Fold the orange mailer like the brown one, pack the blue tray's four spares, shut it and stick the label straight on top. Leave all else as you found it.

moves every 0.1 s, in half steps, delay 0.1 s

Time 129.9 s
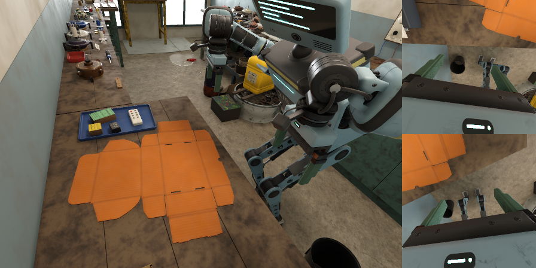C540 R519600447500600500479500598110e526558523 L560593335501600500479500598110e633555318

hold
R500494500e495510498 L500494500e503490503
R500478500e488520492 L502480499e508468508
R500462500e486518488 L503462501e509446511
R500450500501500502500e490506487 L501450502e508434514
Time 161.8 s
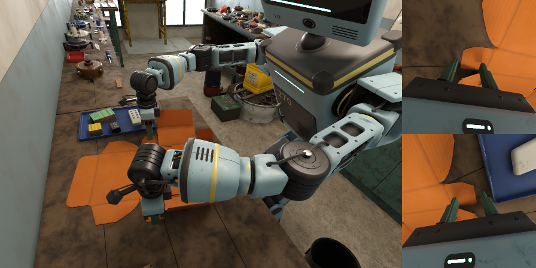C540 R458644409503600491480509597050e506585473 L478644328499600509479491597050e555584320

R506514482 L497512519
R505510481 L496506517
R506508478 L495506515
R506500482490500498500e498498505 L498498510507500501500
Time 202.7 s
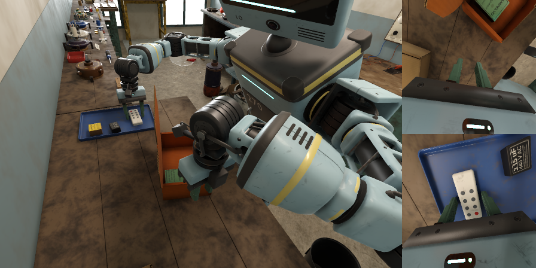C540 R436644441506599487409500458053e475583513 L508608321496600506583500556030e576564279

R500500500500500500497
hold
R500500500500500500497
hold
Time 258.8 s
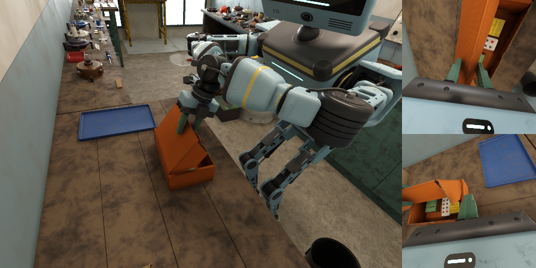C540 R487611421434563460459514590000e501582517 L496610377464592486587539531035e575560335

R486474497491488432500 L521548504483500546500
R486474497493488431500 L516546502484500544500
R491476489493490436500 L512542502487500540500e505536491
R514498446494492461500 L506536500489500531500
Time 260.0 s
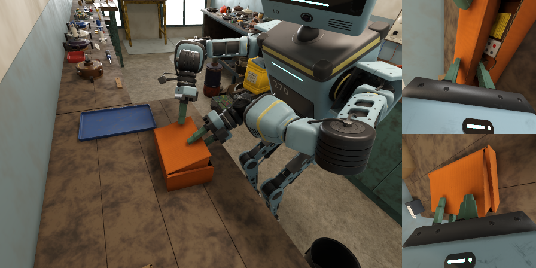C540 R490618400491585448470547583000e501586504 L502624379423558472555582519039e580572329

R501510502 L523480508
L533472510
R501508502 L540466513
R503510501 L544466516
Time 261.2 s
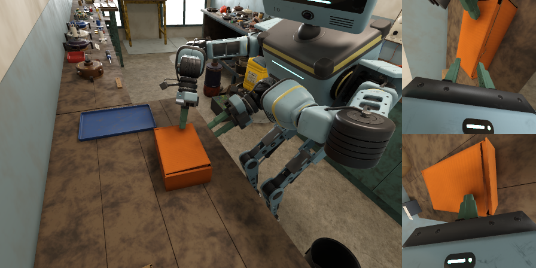C540 R491624400492585449470547583000e502587505 L517612384423558472554582520039e582565327

R500500500500502500500 L503498492498500501489
R499508498500506500500 L518502445498498505500
R501516497500510500500 L533506393497498508500
R503520497 L536508363497498508500e640510421
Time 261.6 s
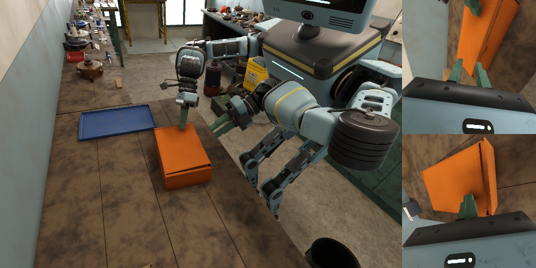C540 R491624400491585449471547583000e502588505 L519612380422556471553583519028e586566324

R503522497 L530508359498498510500e654512433
L534508364498498510500e657516451
R500504500 L548508367495498509500e662520468
R500484500 L562508374495498509500e666526487
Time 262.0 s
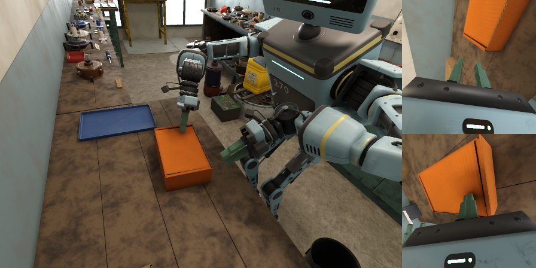C540 R491627400489585449474547584000e502589505 L527614347419550469546587518028e627570309

R494458500498502501500 L574508382497498508500e669526505
R463430509486508508500 L591508392497498508500
R434422519472512512500 L602506403497498508500
R433444522466510506500 L613506418497498508500
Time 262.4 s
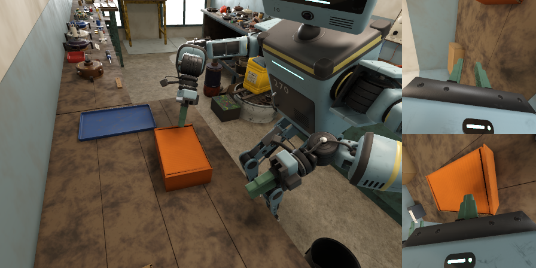C540 R488619400486583446475550583000e501586506 L542615326417544467541590516028e655574311

R449472517466504497500 L619506428497498508500e659518585
R473492509478500494500 L623506437499498507500e645512597
R490498502 L624506439499498507500e620500604
L612508425498498505500e586486585
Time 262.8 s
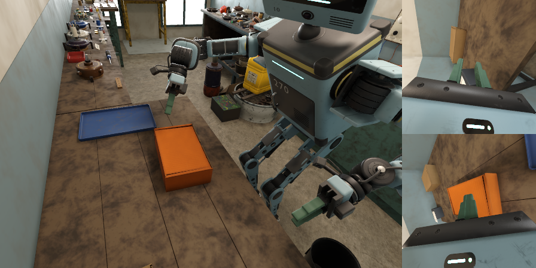C540 R477611404483569430478567571000e502589516 L570617308415538465535592515028e695577333

L594512404498498505500e549480555
L565520392498500505500
L539528397
L520522429
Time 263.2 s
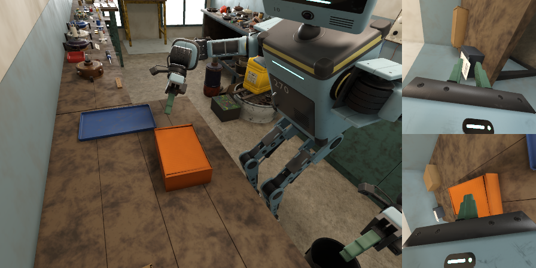C540 R477611404483569430478567571000e502589516 L588620288413534464532594513028e700575339

R500500500 L509512466
L502504490
hold
hold
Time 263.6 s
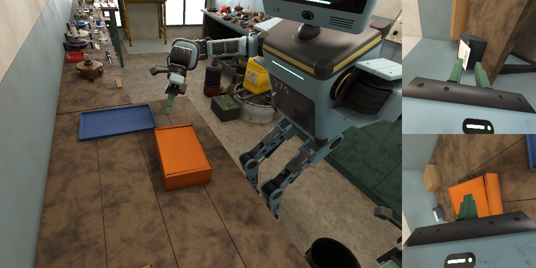C540 R477611404483569430478567571000e502589516 L589622281413534464532594513028e699575338

hold
hold
hold
R500502500
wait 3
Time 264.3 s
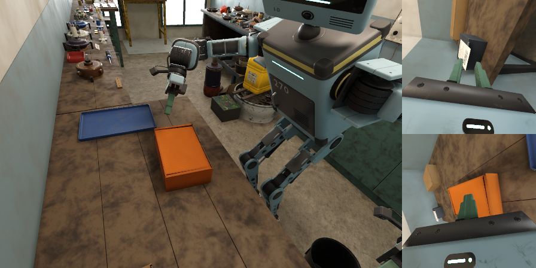C540 R477611404483569430478567571000e502589516 L589622281413534464532594513028e699575338

L468514481500498500500
L437524464500496500500
L431520464
L446510475500498500500
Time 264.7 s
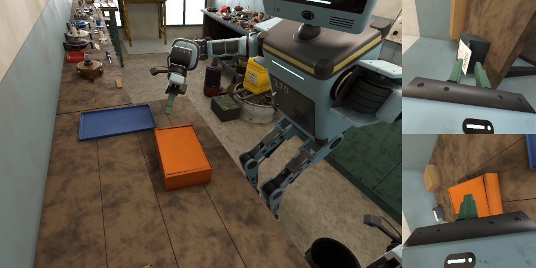C540 R477611404483569430478567571000e502589516 L579626275414534462531594514028e691580330

L466502486
L481500491500500500472
L491502495
hold
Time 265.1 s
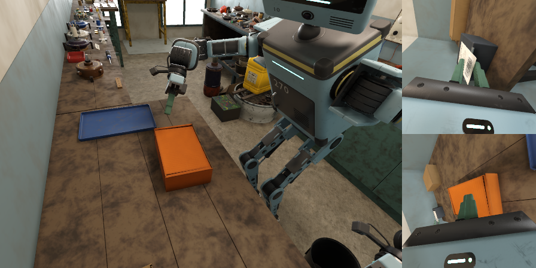C540 R477611404483569430478567571000e502589516 L574626273414534462531594514008e686581326

hold
hold
hold
L502478499
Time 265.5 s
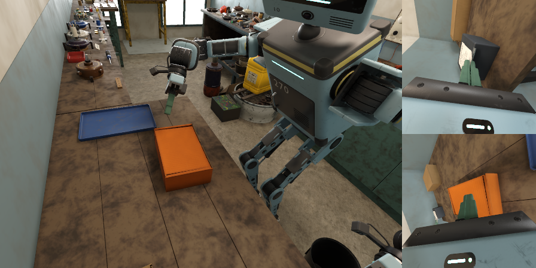C540 R477611404483569430478567571000e502589516 L574625273414533462530594513000e686582326

L500448500
L486424513
L473418529
L454444561e491480495
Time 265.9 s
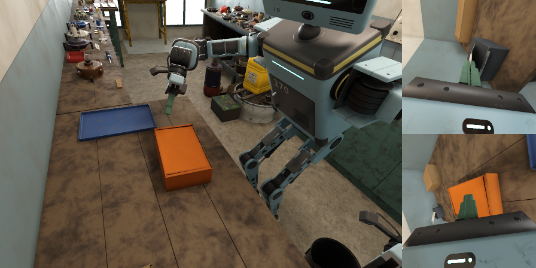C540 R477611404483569430478567571000e502589516 L571612275414534462531594514000e686569326

Re499496503 L437476592500502500500
L424494608500504500500
L422498613498504501500
L421502616500504500500
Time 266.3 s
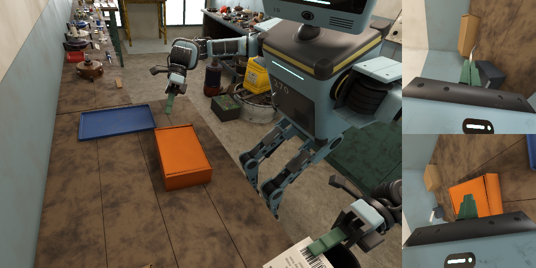C540 R477611404483569430478567571000e502589517 L559609294414535464532594513000e682572323

L422500613500504500500
L422502613500504500500
L422502613500504500500
L422500613500504500500e368508465
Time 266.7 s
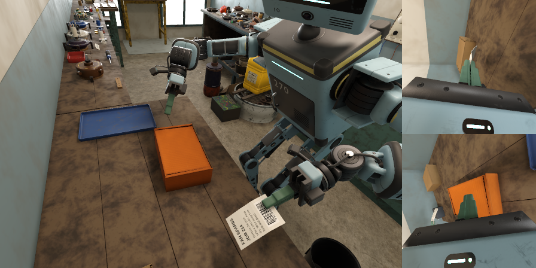C540 R477611404483569430478567571000e502589516 L540609322412535466532594512000e658575312

L423500615500504500500e353502475
L424500612e342506491
L424502614500504500500e340510507
L424502614e339512524
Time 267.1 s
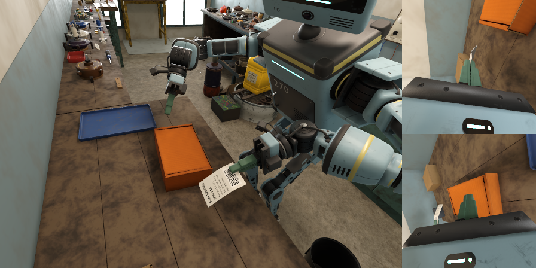C540 R477611404483569430478567571000e502589516 L523609346412535469533594511000e625577309

L423498615500504500500e343510540
L422500618500504500500e349510555
L423502615500504500500e361508567
L424500614500504500500e374510577
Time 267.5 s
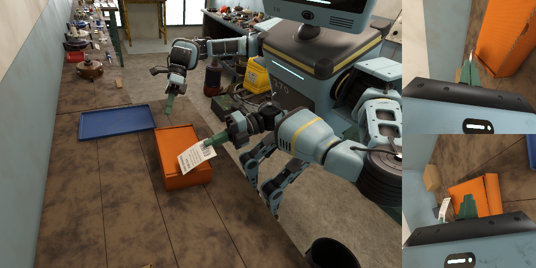C540 R477611404483569430478567571000e502589516 L507609370411535471533594511000e593579320

L429498610500504500500e391510581
L455500573e433506557
L483500527
R502500499 L498500501
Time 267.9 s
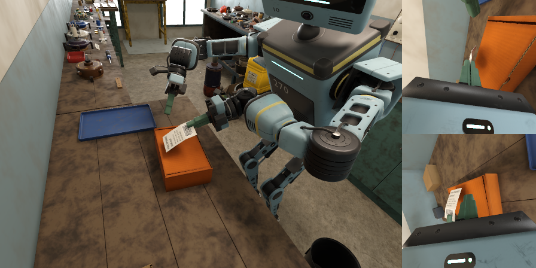C540 R477611404483569430478567571000e502589516 L497609386411535472533594510000e578580332

hold
hold
hold
R498506479 L501516502
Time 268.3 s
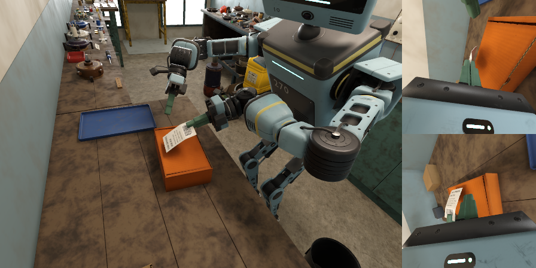C540 R477611404483569430478567571000e502589517 L497609386410535472533594510000e578580331

R497512456 L502532504
R502520432 L505542502
R505522420500502500500 L508540503
R510526415 L510538502500498500500
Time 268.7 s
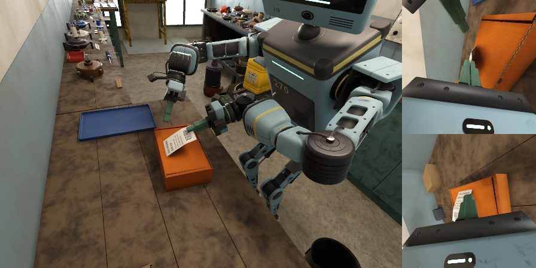C540 R477615391483569430478567571000e502591504 L498617387410535472533594510000e578585332

R512530419e508506425 L508532503e500514504
R511536439 L505526502
R508536458 L503516501
R504534479 L502508499
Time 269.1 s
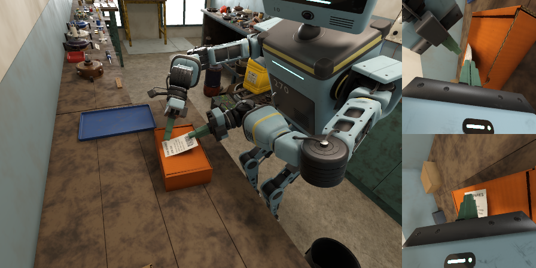C540 R479622377483569430479567571000e504593491 L499622387411535471533594511000e578588333

R503524492 L500502500
R500518500
R500512500
hold
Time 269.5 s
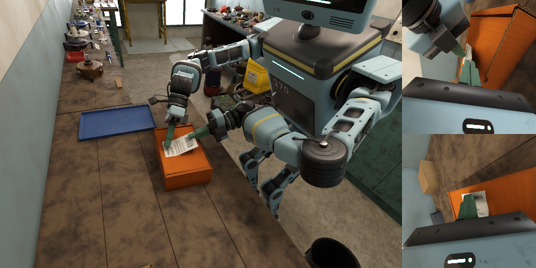C540 R480626376482569430478567571000e505595490 L499623387411535471533594511000e578588333

hold
hold
hold
R500506500 L500500500500500500512
L503498501
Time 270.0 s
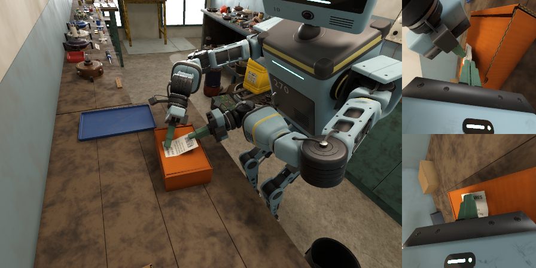C540 R480626376482569429478567571000e505595490 L499623387411535471533594511007e578588333

L510498504
L523498508
L540498512
R498504501 L547494513
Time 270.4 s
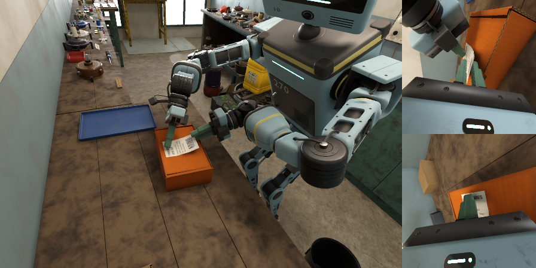C540 R480626376483569429478567571000e505595490 L504622389411535471533594511012e578589333

R500496500 L550480516e499492498
R508488503 L548464517
R535488511 L539450514
R556496520 L528444510
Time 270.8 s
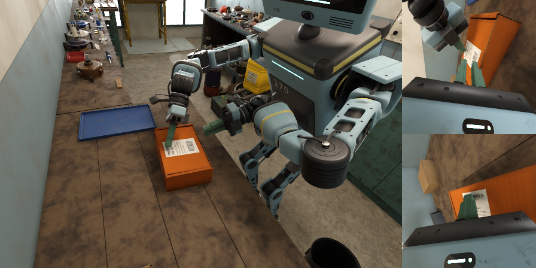C540 R483624377483569430479567571000e505595492 L513615392411535472533594511012e578587332

R543510514 L518442506
R518520506e499506509 L512446503e497468497
R503516501 L504468500
R500504500 L500488500
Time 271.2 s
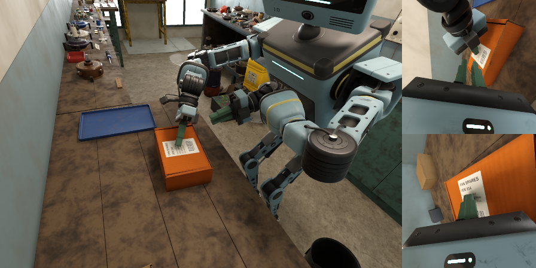C540 R489626379482569429478567571000e504596494 L516605393411535471533594510012e577581332

R503494501
R510486502
R535488511
R557498517
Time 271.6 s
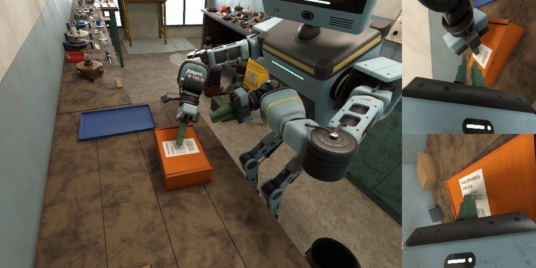C540 R492624380482569430479567571000e504596495 L516605392411535471533594510012e577581332

R545512514
R517520504
R502516499
hold
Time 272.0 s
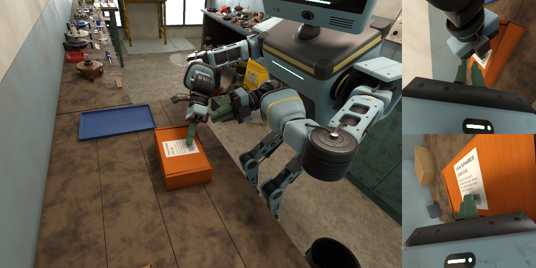C540 R498626382482569430478567571000e505598497 L516605393411535471533594510012e577581332

hold
R500482504 L500502500500500500540
R499452513504500500540e489464505 L500502500500500500540
R502410530515500505540e481428501 L500500500500500500540
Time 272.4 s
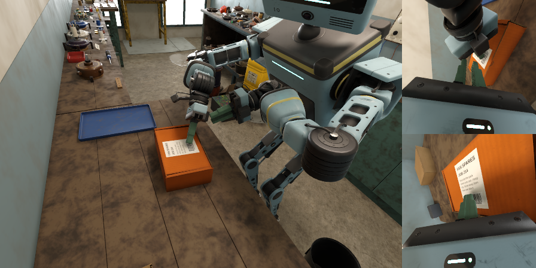C540 R498622383482570430478566572003e504595498 L516605392411535471533594510028e577581332

R508386551528500510540e480402500 L500498500500500500532
R505396589535498511540e484404524
R498420618537498510528e489418552
R495448617529500507500e495442561
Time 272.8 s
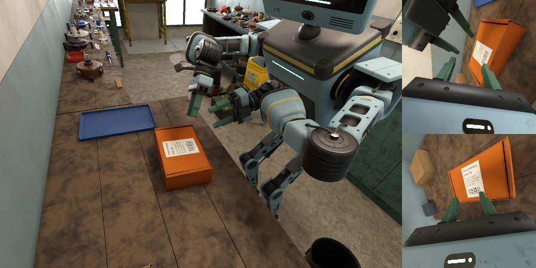C540 R498603397478580445474550583054e501580500 L516605392411535471533594511060e577581332

R498466592522500506500
R499484550514500503500
R501494517
hold
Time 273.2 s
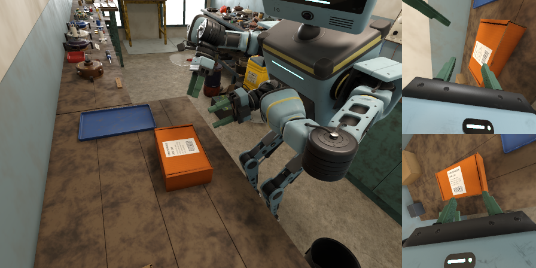C540 R498596413474586456473537589060e500571510 L516605392411535471533594510060e577581332

hold
hold
hold
hold
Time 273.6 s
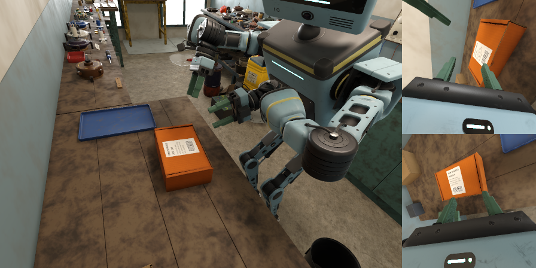C540 R498596413475586456473537589060e500571510 L516605392411535471533594510060e577581332

hold
hold
hold
hold
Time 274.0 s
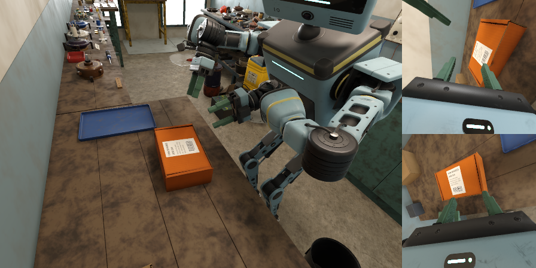C540 R498596413475586456473537589060e500571510 L516605392411535471533594510060e577581332

done
